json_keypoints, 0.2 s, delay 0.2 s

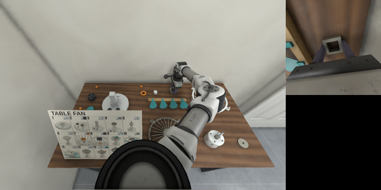R 842 -247 18, 1 0 -100, 99 11 1, 53. Base. Head 0 52. Camera 246 0 700, 62 0 -78, 0 -100 0
{"arm": {"points": [840.9, -247.3, 137.6, 805.6, -251.1, 17.4, 877.9, -243.2, 17.9]}, "base": [0.0, 0.0, 0.000], "head": [-0.001, 0.900]}

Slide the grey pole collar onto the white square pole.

{"arm": {"points": [839.0, -242.4, 158.6, 808.6, -245.5, 38.4, 871.0, -238.6, 38.8]}, "base": [0.1, 0.1, 0.000], "head": [-0.003, 0.898]}
